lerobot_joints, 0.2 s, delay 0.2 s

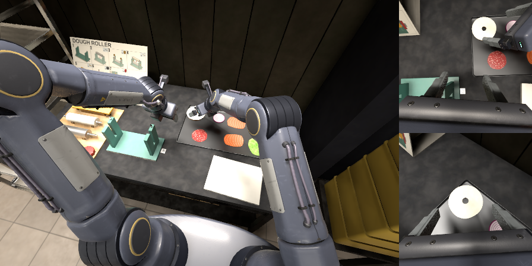R joints -32 75 -14 60 26 21 137, 656 160 83, 42 46 -78, 74 -68 0, 105. L joints 11 21 9 112 131 -29 25, 501 264 180, 40 3 -91, -11 -99 -8, 69. Torso joints 494. Base. Camera 44 19 748, 58 14 -81, 24 -97 0
{"right_j1.pos": -31.5, "right_j2.pos": 74.7, "right_j3.pos": -13.9, "right_j4.pos": 59.9, "right_j5.pos": 25.6, "right_j6.pos": 20.7, "right_j7.pos": 136.9, "right_grip.pos": 95, "left_j1.pos": 10.7, "left_j2.pos": 21.0, "left_j3.pos": 8.8, "left_j4.pos": 112.0, "left_j5.pos": 131.0, "left_j6.pos": -29.4, "left_j7.pos": 25.3, "left_grip.pos": 62, "t1.pos": 493.5, "forward.pos": 0.0, "left.pos": 0.0, "turn_left.pos": 0.0}

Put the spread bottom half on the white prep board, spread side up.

{"right_j1.pos": -30.8, "right_j2.pos": 87.4, "right_j3.pos": -16.8, "right_j4.pos": 43.3, "right_j5.pos": 26.0, "right_j6.pos": 24.6, "right_j7.pos": 141.0, "right_grip.pos": 95, "left_j1.pos": 10.7, "left_j2.pos": 21.0, "left_j3.pos": 8.8, "left_j4.pos": 112.1, "left_j5.pos": 130.9, "left_j6.pos": -29.3, "left_j7.pos": 25.3, "left_grip.pos": 62, "t1.pos": 493.6, "forward.pos": -0.1, "left.pos": -0.1, "turn_left.pos": 0.0}
